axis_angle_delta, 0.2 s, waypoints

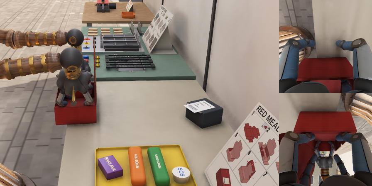R 514 -68 117, -1 64 -76, -71 53 46, 100, tips 0 -60 179, 57 3 178, 0 60 179, -60 0 179. L 518 162 23, 1 6 -100, 73 68 5, 96, tips 0 60 179, 60 0 179, -1 -56 178, -61 -1 178. Base. Camera 584 -1379 705, 14 90 -41, 99 -14 3

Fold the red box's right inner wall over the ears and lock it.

right position: -0.1 0.8 -2.6; rotation: -0.08 -0.84 -0.53 0.3; gripper: 10.0; thumb: 0.0 0.1 0.0; index: 0.5 -0.3 0.1; middle: 0.0 0.0 0.0; ring: 0.0 0.0 0.0
left position: -0.5 0.4 -1.4; rotation: 0.98 0.20 -0.03 2.7; gripper: 10.9; thumb: 0.0 0.0 0.0; index: 0.0 0.1 0.0; middle: 0.6 -1.2 0.3; ring: -1.7 0.4 0.3
base: 0.0 0.0 0.0
